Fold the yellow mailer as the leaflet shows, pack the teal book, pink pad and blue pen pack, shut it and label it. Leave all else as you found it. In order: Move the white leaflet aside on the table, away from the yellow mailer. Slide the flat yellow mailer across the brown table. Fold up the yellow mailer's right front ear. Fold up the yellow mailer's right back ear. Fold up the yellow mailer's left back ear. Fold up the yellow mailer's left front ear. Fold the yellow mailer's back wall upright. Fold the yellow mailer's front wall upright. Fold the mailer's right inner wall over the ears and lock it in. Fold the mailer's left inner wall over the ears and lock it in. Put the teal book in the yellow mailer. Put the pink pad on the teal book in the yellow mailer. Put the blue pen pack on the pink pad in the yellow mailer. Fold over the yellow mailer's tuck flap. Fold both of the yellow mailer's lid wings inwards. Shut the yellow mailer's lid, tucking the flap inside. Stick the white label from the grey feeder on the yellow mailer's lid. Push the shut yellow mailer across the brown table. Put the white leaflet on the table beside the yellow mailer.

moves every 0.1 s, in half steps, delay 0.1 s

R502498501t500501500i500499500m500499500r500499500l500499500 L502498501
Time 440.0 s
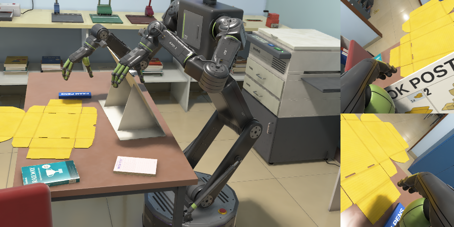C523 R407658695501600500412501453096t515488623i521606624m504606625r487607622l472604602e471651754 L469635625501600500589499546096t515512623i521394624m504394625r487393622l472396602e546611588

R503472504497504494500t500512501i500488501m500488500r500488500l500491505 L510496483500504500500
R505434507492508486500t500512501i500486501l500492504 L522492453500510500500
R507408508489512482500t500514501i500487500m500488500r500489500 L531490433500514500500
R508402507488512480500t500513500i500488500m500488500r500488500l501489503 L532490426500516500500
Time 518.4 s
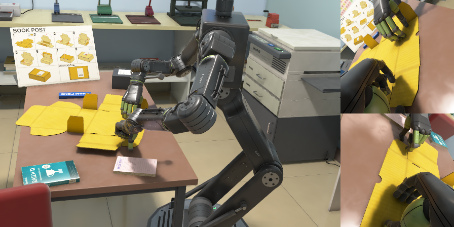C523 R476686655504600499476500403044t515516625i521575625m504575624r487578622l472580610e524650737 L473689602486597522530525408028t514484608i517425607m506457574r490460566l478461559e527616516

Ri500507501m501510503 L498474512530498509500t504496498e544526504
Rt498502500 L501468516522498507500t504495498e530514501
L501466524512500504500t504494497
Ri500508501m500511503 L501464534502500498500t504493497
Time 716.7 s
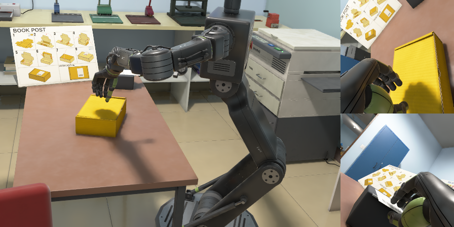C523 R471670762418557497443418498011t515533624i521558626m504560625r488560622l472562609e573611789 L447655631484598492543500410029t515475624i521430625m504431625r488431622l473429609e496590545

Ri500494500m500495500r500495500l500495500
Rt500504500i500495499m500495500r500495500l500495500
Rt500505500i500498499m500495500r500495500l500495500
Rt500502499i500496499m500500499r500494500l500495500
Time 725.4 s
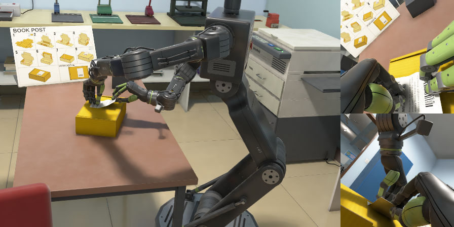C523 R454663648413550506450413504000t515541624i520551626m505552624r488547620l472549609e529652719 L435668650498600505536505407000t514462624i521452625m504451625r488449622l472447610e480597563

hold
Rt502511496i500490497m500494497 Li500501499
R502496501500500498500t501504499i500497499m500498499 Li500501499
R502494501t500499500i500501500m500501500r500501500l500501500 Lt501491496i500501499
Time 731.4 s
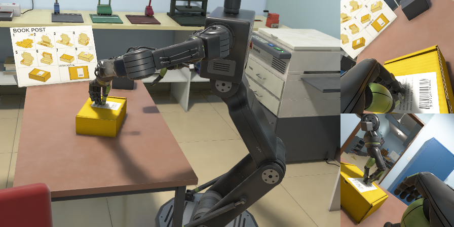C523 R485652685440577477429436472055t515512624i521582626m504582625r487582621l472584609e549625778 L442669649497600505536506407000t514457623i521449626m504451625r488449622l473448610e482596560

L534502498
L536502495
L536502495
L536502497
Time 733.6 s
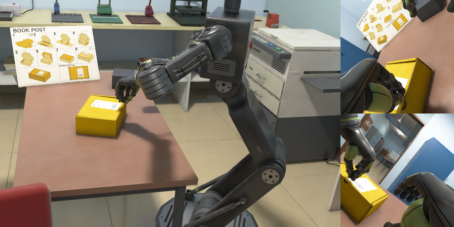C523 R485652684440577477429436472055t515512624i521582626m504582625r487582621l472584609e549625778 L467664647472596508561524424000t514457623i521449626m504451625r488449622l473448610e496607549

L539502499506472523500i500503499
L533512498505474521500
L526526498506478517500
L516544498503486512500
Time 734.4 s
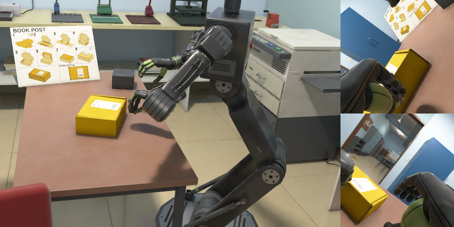C523 R485652685440577477429436472055t515512624i521582626m504582625r487582621l472584609e549625778 L476677646450587504572543446000t515458623i522449626m505450625r488449622l473448610e500628557

L472524503
L461506501
L453498503
L449496502
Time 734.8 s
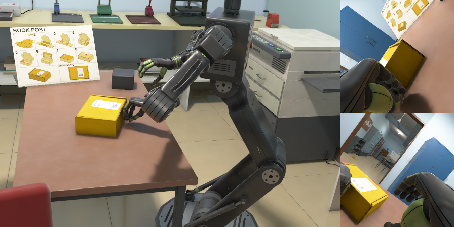C523 R485652685440577477429436472055t515512624i521582626m504582625r487582621l472584609e549625778 L469683647450587504572543445000t515458623i522449626m505450625r488450622l473448610e499629558

L443498503e481484505
L441498504e479482507
L443496503i499502499
L443496503
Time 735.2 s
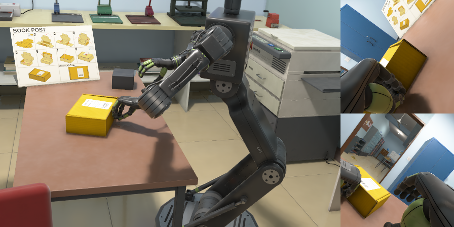C523 R485652685440577477429436472055t515512624i521582626m504582625r487582621l472584609e549625778 L458683648450587504572543445000t515458623i522449626m505450625r488452621l473448610e495626559

L443498503
L443498503t500499500
L445498503
L443496503e480488513
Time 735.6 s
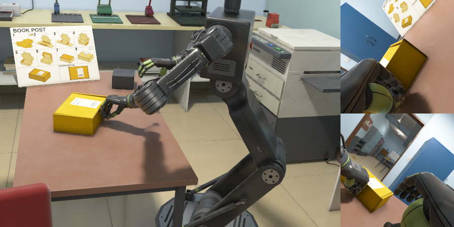C523 R485652685440577477429436472055t515512624i521582626m504582625r487582621l472584609e549625778 L444683648450587503572543445000t515458623i521448626m505450625r488452621l473448610e492623562

L447496502e480488513
L467496502
hold
L502498500
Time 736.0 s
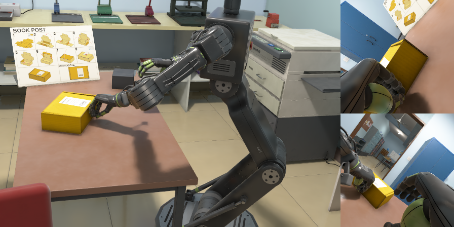C523 R485652685440577477429436472055t515512624i521582626m504582625r487582621l472584609e549625778 L435683649451587503572543445000t515458623i521448626m505450625r488451621l473448610e489622563

hold
L506496499
L524488496t500500499i500501500m500499501r500498500l500498500
L540478488500502500500t500505500i500495500m499494500r500494500l500495500
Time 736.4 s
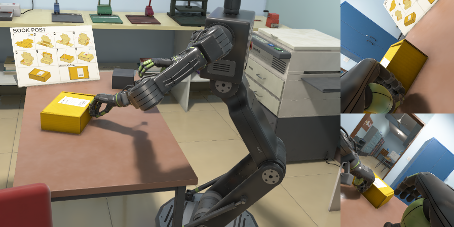C523 R485652685440577477429436472055t515512624i521582626m504582625r487582621l472584609e549625778 L436683649450587504572543445000t515458623i521448626m505450625r488450622l473448610e490622563

L537472464500506498500t500507501i500489502m499492501r500492500
L523470441499510494500t500507501i500492500m500492500r500492500l499493500
L509470418498514490500t500507500i500494499m500493500r500493500l499492500
L499470403499518486500t500505500m500494500r500495500l500493500e550418424
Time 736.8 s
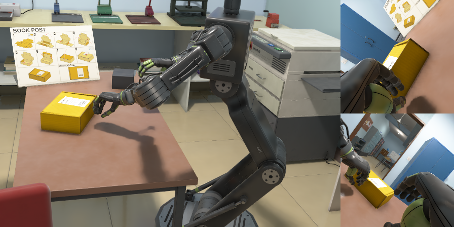C523 R485652685440577477429436472055t515512624i521582626m504582625r487582621l472584609e549625778 L442677640453588506570541441009t514466624i521440626m504442625r488441622l472441609e494617554

L496470398499520486500t501505500i500495499m500494500r500494500l501493500e555414431
L497470402499518486500t501505501i500494500m500494500r500494500l501494500
L497474412499516488500t500505500i500494500m500495500r500495500l500495500
L499478426500514490500t500504500r500497500
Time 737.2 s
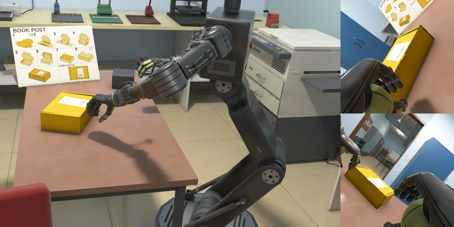C523 R485652684440577477429436472055t515512624i521582626m504582625r487582621l472584609e549625778 L441672619463593510565533432023t515472624i521434625m504434625r488433622l473432610e506600540

L500480438500512492500t500502500
L499486463499508496500l500499500
hold
Re500500500 L502498500e504508499
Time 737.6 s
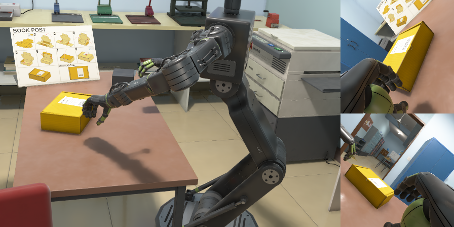C523 R485652684440577477429436472055t515512624i521582626m504582625r487582621l472584609e549625778 L441669608468594512561530427028t515475624i521432625m504432625r488431622l473430610e514592535

Le508510498
hold
L500496502500500500500e506510501
Le508512498
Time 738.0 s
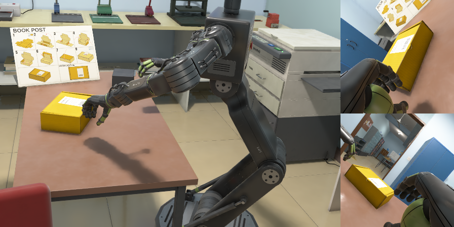C523 R485652684440577477429436472055t515512624i521582626m504582625r487582621l472584609e549625778 L441669608469594512561530427028t515475624i521432625m504432625r488431622l473429610e515593534

hold
Le506512501
hold
Le504512501
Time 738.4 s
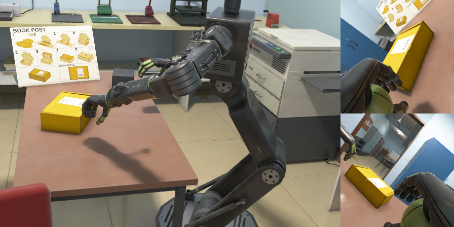C523 R485652684440577477429436472055t515512624i521582626m504582625r487582621l472584609e549625778 L441669608469594512562530427028t515475624i521431625m504432625r488431622l473429610e516596534

hold
L502498501e510514498
Le508518500
Le510518500
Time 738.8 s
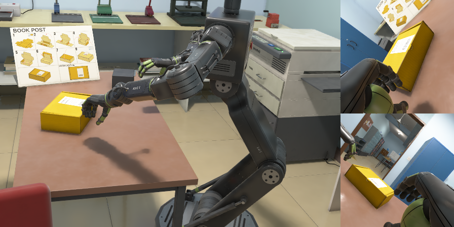C523 R485652684440577477429436472055t515512624i521582626m504582625r487582621l472584609e549625778 L441669608469594512562530427028t515475624i521431625m504432625r488431622l473429610e517598534

Le508516500
L502498501e510518500
Le511524502
Le515526501
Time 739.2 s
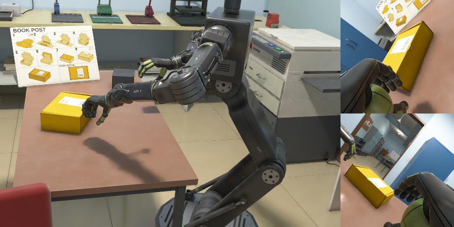C523 R485652684440577477429436472055t515512624i521582626m504582625r487582621l472584609e549625778 L441669608469594513562530427028t515475624i521431625m504432625r488431622l473429610e519602534

Le515530503
Le518540506
Le520544507
Le523552511
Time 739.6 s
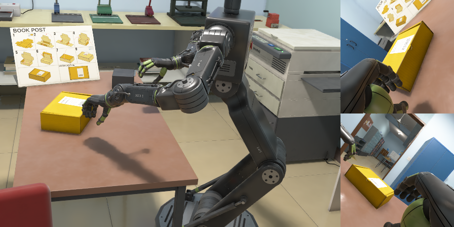C523 R485652684440577477429436472055t515512624i521582626m504582625r487582621l472584609e549625778 L441669608469594513562530428028t515475624i521431625m504432625r488431622l473429610e523608534

Le527560516
Le528566522
Le528572530
L500494482498504499500t500503500i500497500m500497500r500497500l500497500e520540516
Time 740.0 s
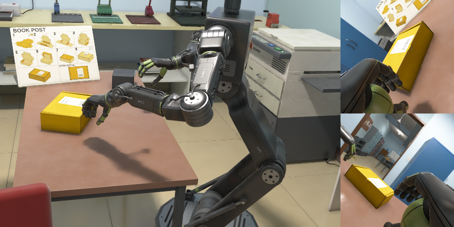C523 R485652684440577477429436472055t515512624i521582626m504582625r487582621l472584609e549625778 L441669608469594513562530428028t515475624i521431625m504432625r488431622l473429610e530624539

L499482443498512492500e506470482
L497472410497518488500t500506500i500495500m500494500r500494500l500494500e498434467
L495468401499518486500i500496500e497448478
L495470401499518486500t500506500i500494500m500494500r500494500l500494500
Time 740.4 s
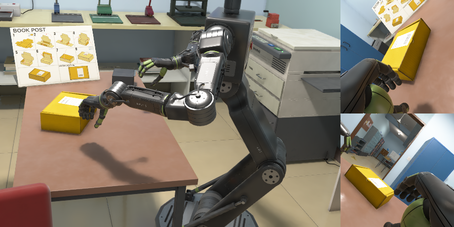C523 R485652684440577477429436472055t515512624i521582626m504582625r487582621l472584609e549625778 L440665591478596514556525421038t515480624i521426625m504426625r488426622l473423610e531617535

L495468402499520486500
L495468402497520486500t500506500i500494500m500494500r500494500l500495500
L495468402497520488500
L495474419498516490500
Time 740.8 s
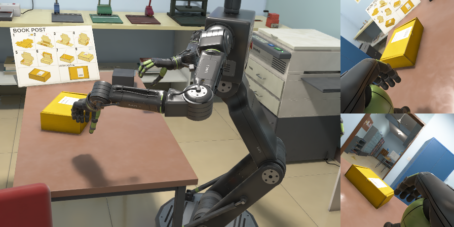C523 R485652684440577477429436472055t515512624i521582626m504582625r487582621l472584609e549625778 L439659573488598516547520414049t515485624i521421625m504421625r488420622l473418610e528614535

L498484459
L502494491
L504498501500500498500
hold
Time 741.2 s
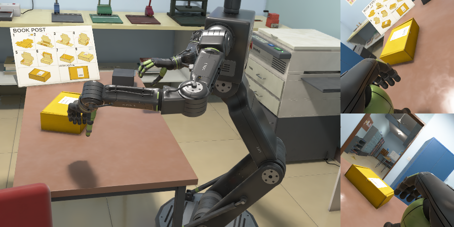C523 R485652684440577477429436472055t515512624i521582626m504582625r487582621l472584609e549625778 L439657564492598516543518412053t515487624i521419625m504419625r488418622l473417610e524611535

hold
B501498502
B505492509
B511482520
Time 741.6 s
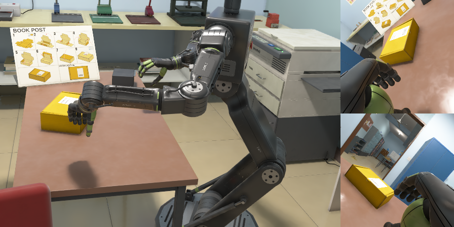C523 R484652684440577477429436471055t515512624i521582626m504582625r487582621l472584609e547625779 L440657564492598516544518412053t515487624i521419625m504419625r488418622l473417610e525611536

L500496508 B518471532
B523461542
B528455549
B532450555
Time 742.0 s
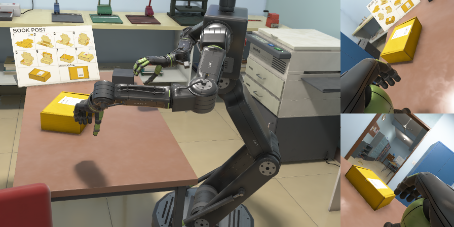C523 R478652691443576471432436465055t515512624i521582626m504582625r487582621l472584609e535624789 L445657567491598515553518417053t515487624i521419625m504419625r488418622l473417610e531611544

B535446560
B536444562
B536445562
B534448559
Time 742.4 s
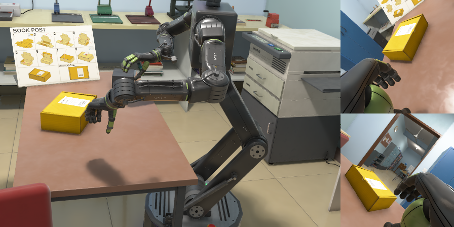C523 R464652700449577461439436453055t515512624i521582626m504582625r487582621l472584609e504625806 L454657572488598513566518427053t515487624i521419625m504419625r488418622l473417610e542611564

B531452554
B527458547
B522465539
B516474529
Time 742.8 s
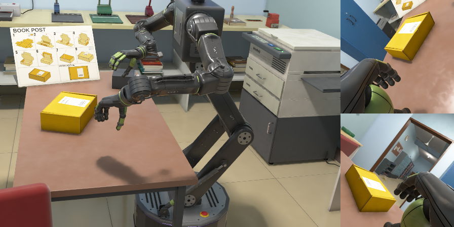C523 R450652706456577453447436444055t515512624i521582626m504582625r487582621l472584609e472625816 L460657578486598511577518439053t515487624i521419625m504419625r488418622l473417610e550611585

B510484518
hold
hold
R500494500500502500500t500501500i500499500m500499500r500499500l500499500 B500500500
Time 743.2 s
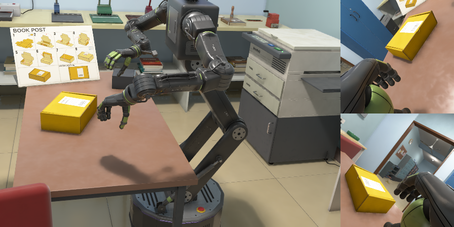C523 R447652706458577451450436442055t515512624i521582626m504582625r487582621l472584609e460625819 L462657579486598511580518442053t515487624i521419625m504419625r488418622l473417610e551611592

R467478525495510495500
R429460550493518488500r500498500l500498500
R414452563491522485500t501507500i500497500m500499500r500498500l500498500
R417450559489524485500t500503500m500497500r500497500l500497500
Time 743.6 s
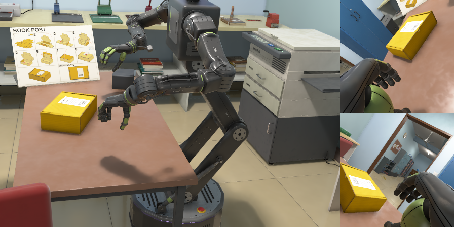C523 R437647712458577453442437449053t515513624i521581626m504581625r487581621l473583609e461620823 L462657579486598511580518442053t515487624i521419625m504419625r488418622l473417610e551611592

R418450555489526485500t501506500i500496500e505442536
R418448555491524485500t500501500m500497500r500498500l500498500
R417448557491524485500t500506499i500496499
R419450560491524485500t500499500i500499500m500499500r500498500l500498500
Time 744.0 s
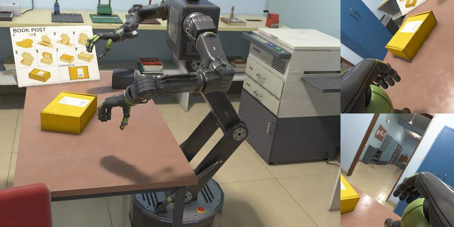C523 R419636724459579455427442465044t515518624i521577626m504577625r487578621l473580609e462607831 L462657579486598511580518442053t515487624i521419625m504419625r488418622l473417610e551611592

R419452560491524485500t500504500i500497500m500498500
R421454558491526485500t500498500i500501500m500499500r500498500l500498500
R426456555491526485500t500504500i500498500m500498500r500498500
R428458556489526485500t500499500i500499500m500499500r500498500l500498500
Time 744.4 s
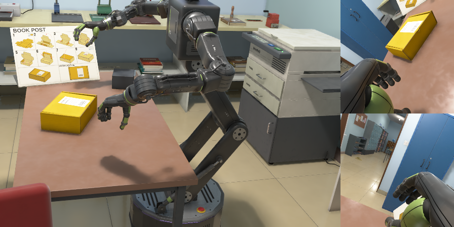C523 R401626737460581457416449483040t515520624i521575625m504576625r487576621l473578609e464599835 L462657579486598511580518442053t515487624i521419625m504419625r488418622l473417610e551611592

R432462555489526485500t500504500i500497500m500499500e498474501
R437466554490526483500t500499500i501500500r500498500l500498500e494476499
R441466553490526483500t500504500i500498500m500498500r500499500l500499500e491478496
R444470550490526483500t500499500i499500500m499500500r500499500l500499500
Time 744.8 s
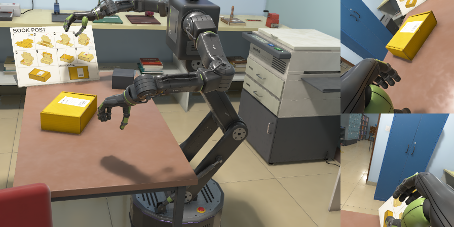C523 R385618749462583458408461506036t515522624i521573625m504574625r487574621l473576609e464593836 L462657579486598511580518442053t515487624i521419625m504419625r488418622l473417610e551611592

R448474549490528483500t500504500i499497500m500499500
R450474549490528483500t500498500i500501500m500499500
R455480548490528483500i501501500
R457482547490530483500i500501500m500499500r500499500l500499500
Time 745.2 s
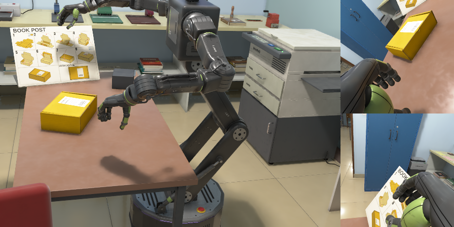C523 R375614758465584459407473525034t515523624i521572625m504573625r488573621l473575609e461591834 L462657579486598511580518442053t515487624i521419625m504419625r488418622l473417610e551611592

R461484548490530483500m500499500
R466486545490530483500
R470490544490530483500
R471494542488530481500
